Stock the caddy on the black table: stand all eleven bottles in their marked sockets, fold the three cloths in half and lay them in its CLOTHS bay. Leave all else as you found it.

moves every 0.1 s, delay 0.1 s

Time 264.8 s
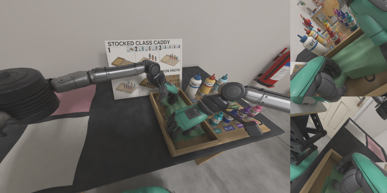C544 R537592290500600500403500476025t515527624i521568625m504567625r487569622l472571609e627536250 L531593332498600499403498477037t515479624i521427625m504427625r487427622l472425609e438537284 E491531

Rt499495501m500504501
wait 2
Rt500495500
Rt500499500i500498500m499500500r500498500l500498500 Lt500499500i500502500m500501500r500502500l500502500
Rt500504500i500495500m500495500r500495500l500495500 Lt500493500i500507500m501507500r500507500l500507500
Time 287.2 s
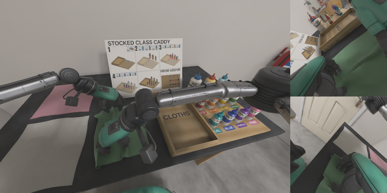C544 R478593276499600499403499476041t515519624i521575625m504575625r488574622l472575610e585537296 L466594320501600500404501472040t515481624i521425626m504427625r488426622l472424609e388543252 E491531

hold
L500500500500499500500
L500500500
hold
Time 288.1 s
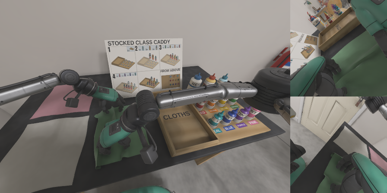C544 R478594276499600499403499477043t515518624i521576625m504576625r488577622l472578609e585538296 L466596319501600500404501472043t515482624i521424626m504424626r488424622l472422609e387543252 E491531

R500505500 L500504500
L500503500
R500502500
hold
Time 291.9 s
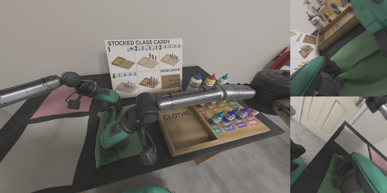C544 R478596276498600499403498477019t515531623i521564625m504565625r488566622l472568609e585539296 L466598319501600500404501472007t517459621i521439624m504436624r488437622l472435609e388544252 E491531

Rt500494502 Lt499503501i500501500
Ri501503501 Lt499506503i500499501m500501501l500502500
Rt500493501 Lt499507503i500497502r500501500
Rt500492501 Lt499511503i500495502m500499501r500499500l500499500
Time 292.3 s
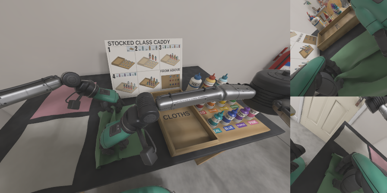C544 R478596276498600499403498477019t515531624i521565625m504566625r488566622l472568609e585539296 L466597320501600500404501472009t516462622i521439624m504436625r488439622l472438609e388544252 E491531

Ri500503500 Lt499509502i500495501m500497501r500494500l500494500
Rt500492501 Lt499509502i500494501
Rt500497501i500499500m500499500r500497500l500498500 Lt500503501i500499501m500501500r500500499l500500499
Rt500501500i500499500r500494500l500494500 Lt500498500i500502500m500501500r500506500l500506500
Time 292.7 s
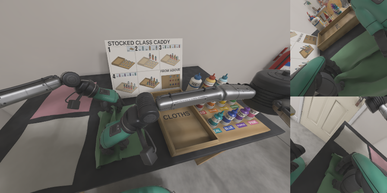C544 R478596276498600499403498477021t515529624i521566625m504565625r488566622l472568609e585539296 L466597320502600500404501472017t515467624i521436625m504435625r488435622l472433609e388544252 E491531

Rt501508498i500495499m500498499 Lt501491498i500505499m500503499
Rt501514496i499492498m500496499 Lt502484495i500509497m500504498
Rt501516495i499491497 Lt501487496m500504499r500502500l500502500
Rt501510497i500491498m500497499r500499500l500499500 Lt500495498i500506499
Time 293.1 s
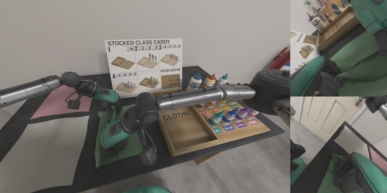C544 R478596276498600499403498477009t516539622i521564625m504562624r488560622l472562609e585539296 L466597319502600500404501472002t516456621i521441624m504439624r488441622l472439609e388544252 E491531

Ri500493498m500497499l500498500 Lt500499500i500503500
Rr500498500 Lt500501501i500502500r500501500l500501500
Ri500496499 Lt499503501i500501500m500501500r500502500l500502500
Rt500501500i500497499l501499500 Lt499504501i499500500
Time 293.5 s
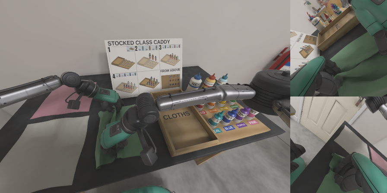C544 R478596276498600499403498477000t516544620i521559624m504559623r488559622l472560609e585539296 L466597319502600500404502472002t516457622i521442624m504440624r488442622l472440609e388544252 E491531

Rt500499501i500497500m500500501r500499500 Lt499504502m500500501
Rt500498501i500498500r500499500l500499500 Lt500504502i500499501
Rt500496502i500499501r500498500l500499500 Lt500503501
Rt499496502l500498500 Lr500502500l500501500
Rt499496502r500498500 Ll500502500
Rl500498500
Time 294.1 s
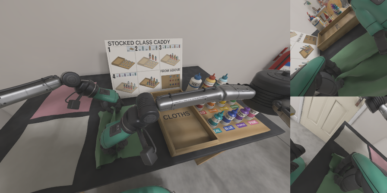C544 R478596276498600499403498477003t516540622i521558625m504559624r488557622l472559609e585539296 L466597319502600500404502472006t516462623i521442625m504440625r488444622l472442609e388544252 E491531

Rt500498501i500501500m500500501r500498500
hold
Rt500504499i500497500m500498500l500499500 Lt500495499i500502499m500502500
Rt501510497i500494499m500497499 Lt501489497i500505498m500503499
Rt501513495i500493497m500495498 Lt501486495i500507497m500504498
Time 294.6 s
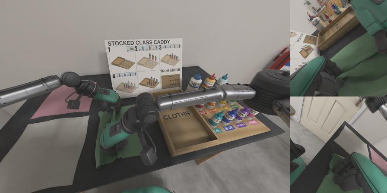C544 R478596276498600499403498477002t515541623i521557625m504558625r488555622l472556609e585539296 L466597320502600500404502472004t516460623i521442625m504440625r488445622l472444609e388544252 E491531

R501502500i500492497m500496499r500498499l500499500 L499501500i500506498
Rt501510496 Lm500504499
Rl500499500
Rr500499500
Rm500497499l500499500
Li499507498
Lr500501500
Lm500504499
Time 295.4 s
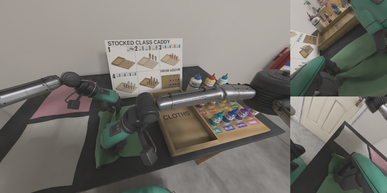C544 R478596276498600499403498477000t516543622i521557625m504556625r488553621l472554609e585539296 L466597319502600500404501472000t516457622i521443625m504442625r488446622l472444609e388544252 E491531

R501500500 L499500501
R501499500 L499498501l501501500
R501497500r500499500 L500496500t501490497
R500494500 L500494500t501490496
R500492500 L500492500i500508498m500503499r500501500
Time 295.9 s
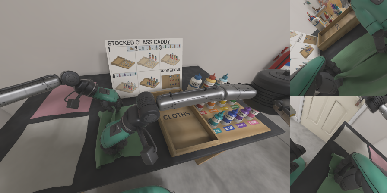C544 R478595276498600499403498477000t516543622i522557625m504555624r488552622l472554609e585539295 L466596319501600500404501472000t516457622i521443625m504443625r488446622l473444609e388544252 E491531

R500491500t501510496i499492497 L500491500t501489496l500501500
R500490500 L500490499
R500490500 L500490499i499508497m500504499
R500491500 L500491500i499509497r500501500l500501500
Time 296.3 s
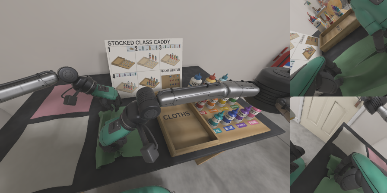C544 R478591276499600499403498477000t516543622i521557625m504554624r488552621l472554609e585537295 L466592319501600500404501472000t516457623i521443625m504443625r488447622l473445609e387543252 E491531

R500493500 L500493500
R500496500 Lt501488495
hold
Lr500501500
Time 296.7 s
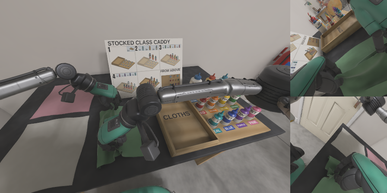C544 R478589276499600499403498477000t516543622i521557625m504554624r488552621l472554609e586536295 L466590319501600500404501472000t516457623i521443625m504444625r488448622l473446609e387542252 E491531

hold
R500499499 L500499500
R500496499 L501495500
R500491499 L502490500
R501484500 L503483500
R502478500 L505476500
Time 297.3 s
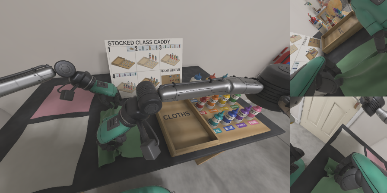C544 R478586276499600499403498477000t516543622i521557625m504554624r488552621l472554609e586535295 L466587319501600500404501472000t516457623i521443625m504444625r488449622l473446609e387541252 E491531

R503476500e503487498 L507473501500501501500
R503475500 L508474501
R504476501 L509475501500501500500
R506477501 L510476501e506489509
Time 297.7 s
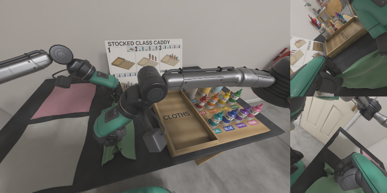C544 R479576276499600499403498477000t516543622i521557625m504554624r488552621l472554609e587531295 L469577320500600500404500473000t516457623i521443625m504444625r488449622l473446609e389538255 E491531

R509476502 L512477502500501500500e508488510
R512477502 L514477503500502500500e510490512
R514477503 L515477504500502500500e511490512
R514480503 L515480503
